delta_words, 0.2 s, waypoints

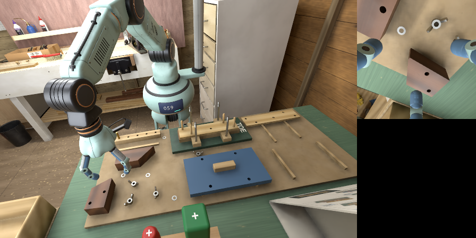R -249 409 327, 0 100 1, 14 1 -99, 87, tips 0 -52 147, 45 26 146, -45 26 147. Base. Camera 522, -7 61 79, 99 11 0

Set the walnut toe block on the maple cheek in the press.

R left 31 down 18 near 32 tipnear 1 open 1t500500499i500500500m500500500 B500500500
